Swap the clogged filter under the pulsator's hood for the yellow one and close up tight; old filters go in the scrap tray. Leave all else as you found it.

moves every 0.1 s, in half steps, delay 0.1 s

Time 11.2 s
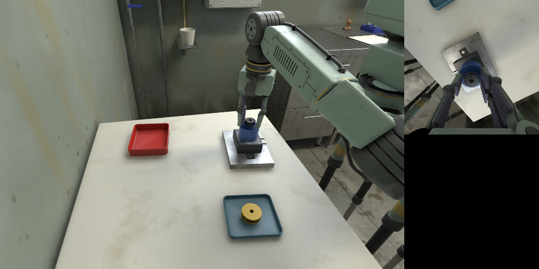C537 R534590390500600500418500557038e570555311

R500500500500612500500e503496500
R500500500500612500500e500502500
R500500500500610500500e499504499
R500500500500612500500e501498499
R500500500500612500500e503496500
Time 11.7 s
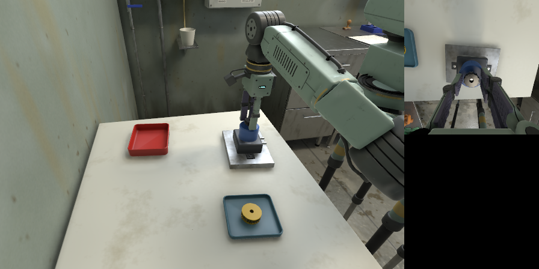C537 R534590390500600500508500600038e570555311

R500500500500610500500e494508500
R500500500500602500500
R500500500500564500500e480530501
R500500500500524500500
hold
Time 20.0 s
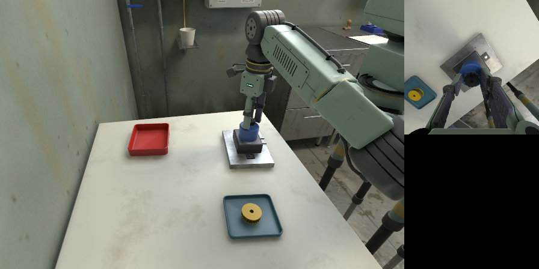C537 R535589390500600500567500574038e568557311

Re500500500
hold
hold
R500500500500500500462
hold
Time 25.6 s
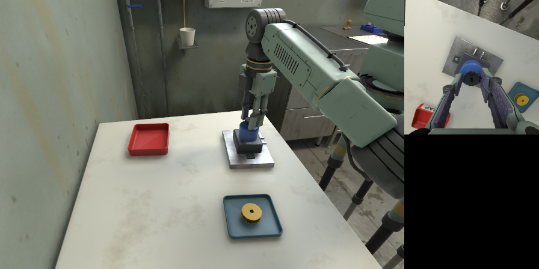C537 R534588390500600500539500408038e570554311

R500502500500610500500e506490503
R500500500500612500500e507488501
R500500500500610500500e501496501
R500500500500610500500e496504502
R500500500500610500500e497504500
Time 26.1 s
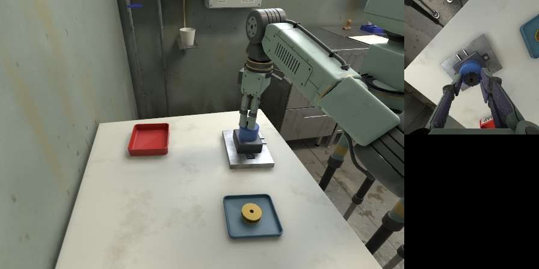C537 R534589390500600500440500420038e571554311

R500500500499610501500e501496501
R500502500499610501500e500498500
R500502500500610500500e497504500
R500500500500610500500e499504499
R500500500500612500500e503498500
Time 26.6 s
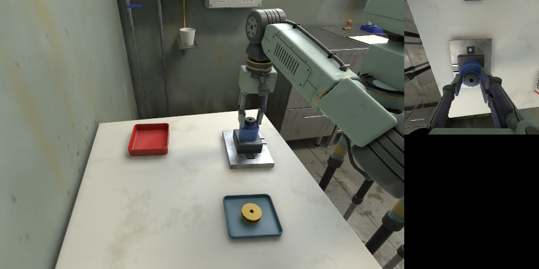C537 R534589390500600500400500509038e570554311

R500500500500612500500e503496500
R500502500500612500500e497504500
R500500500499612501500e499502499
R500500500499610501500e501498499
R500500500500608500500e501500499
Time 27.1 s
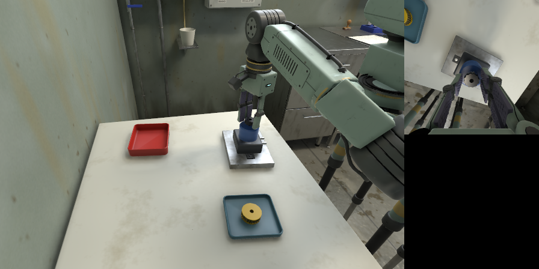C537 R534589390500600500468500595038e570554311

R500502500500608500500e499504499
R500502500500610500500e500502500
R500500500500612500500e486522501
R500500500500586500500
R500500500500544500500
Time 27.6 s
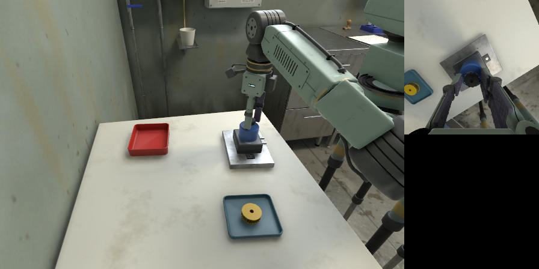C537 R535589390500600500562500578038e567559311

hold
hold
hold
R499502501500500500462
hold
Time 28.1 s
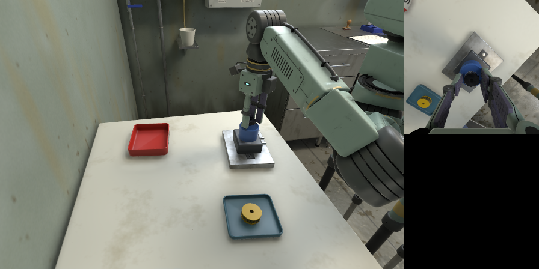C537 R535589390500600500570500571038e566560312

R500500500
hold
hold
hold
hold
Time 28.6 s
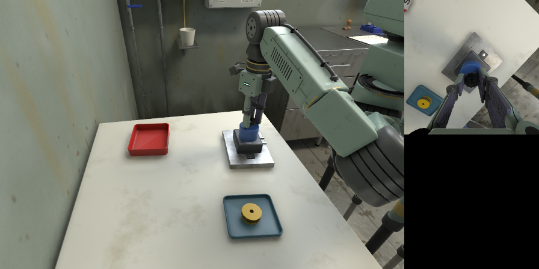C537 R534589390500600500571500571028e566560312

hold
R500500500500474500500e514480497
R500500500500430500500e531456496
R500500500500400500500e542440498
R500500500500392500500e547436502
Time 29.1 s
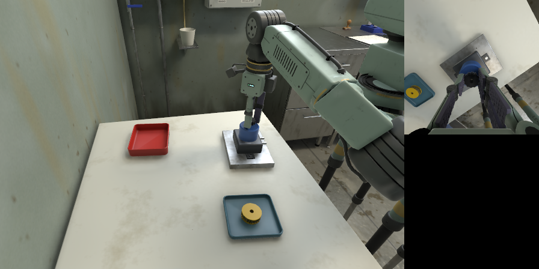C537 R534589390500600500543500590027e569555311

R500500500500390500500e537448504
R500500500500390500500e514480502
R500500500500392500500e503498500
R500500500501390499500e500502500
R500500500500390500500e499502499
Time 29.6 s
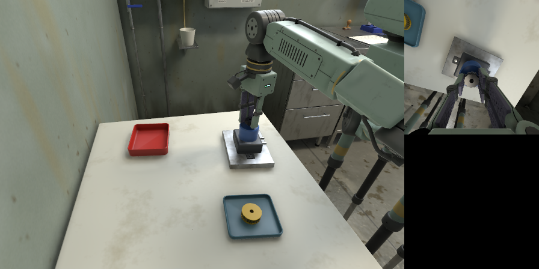C537 R534589390500600500444500583027e576546312

R500500500500390500500e499500499
R500500500501390501500e504498498
R500500500500388500500e501500499
R500500500501390501500e497508497
R500500500501388501500e497508497
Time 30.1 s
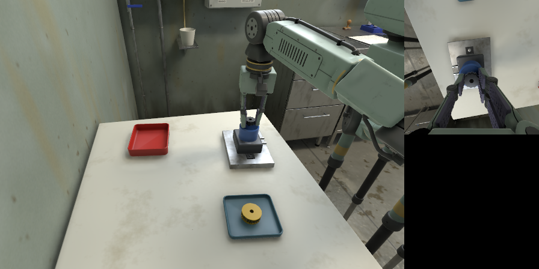C537 R535589390500600500400500495027e576545312

R500500500500388500500e500502500
R500500500500390500500e506496500
R500500500501390501500e506496500
R500500500500388500500e500500500
R500500500500392500500e500500500
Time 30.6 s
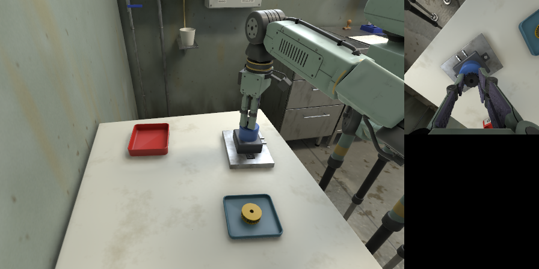C537 R535589390500600500454500411027e576545312

R500500500500392500500e499504499
R500500500500388500500e499502499
R500500500500388500500e500500500
R500500500500388500500e500500500
R500500500500388500500e500500500
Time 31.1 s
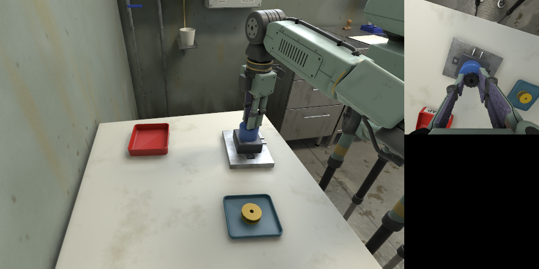C537 R535589390500600500552500415027e576546312

R500500500500390500500e504494501
R500502500500392500500e504494501
R500498500500414500500e507490501
R500494500500456500500
hold
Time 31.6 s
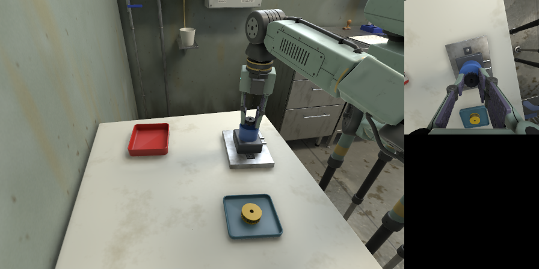C537 R535589390500600500599500487027e577544312

R500492500
hold
hold
R500492500500500500510
hold
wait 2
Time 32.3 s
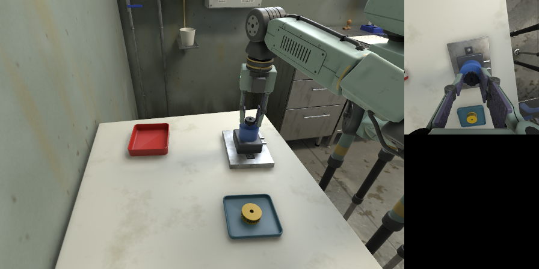C537 R534588390500600500599500489038e578543312

R500502500500524500500
R500502500500568500500
R500502500500600500500
R500502500500608500500e465550497
R500502500499612501500e482526499
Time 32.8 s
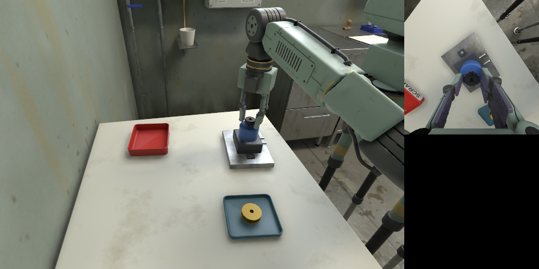C537 R534588390500600501573500432038e570554311

R500502500499612501500e496504502
R500500500500612500500e501496501
R500500500499612499500e500498500
R500500500500612500500e504494501
R500502500500612500500e503496500
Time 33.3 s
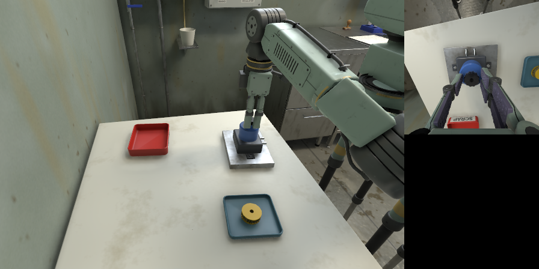C537 R534589390500600500479500402038e570554311

R501500499500612500500e503496500
R500500500500612500500e503496500
R500502500499610501500e500500500
R500502500499608501500e497504500
R500500500500612500500e499504499
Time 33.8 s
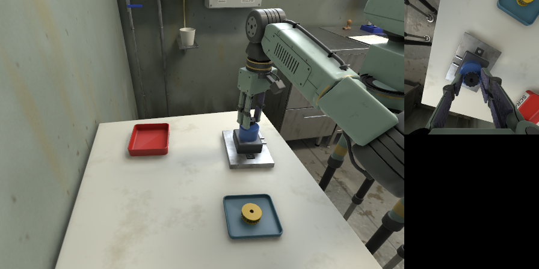C537 R535589390500600500405500469038e570554311

R500500500500610500500e503498500
R500500500500610500500e501498499
R500500500500610500500e497504500
R500500500500612500500e497504500
R500502500500610500500e503498500
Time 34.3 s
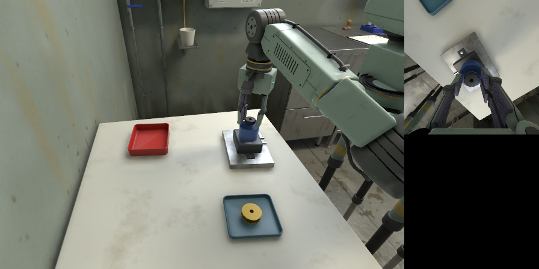C537 R534589390500600500424500565038e570555311

R500500500500612500500e501498499
R500500500500612500500e497504500
R500500500500610500500e499502499
R500502500500612500500e503496500
R500502500500610503500e503498500
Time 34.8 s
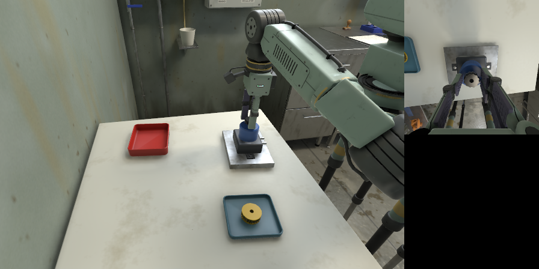C537 R534589390500600500507500600038e570555311

R500502500501612501500e496510499
R500500500500584500500
R500500500500542500500
hold
hold
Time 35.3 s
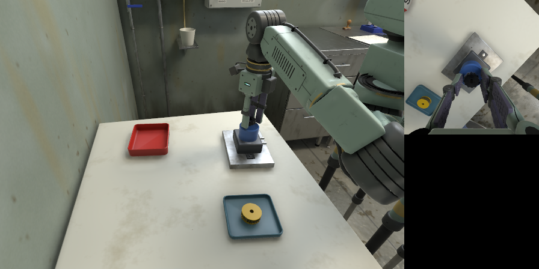C537 R534589390500600500571500571038e568558311

hold
hold
R500500500500500500462
hold
hold
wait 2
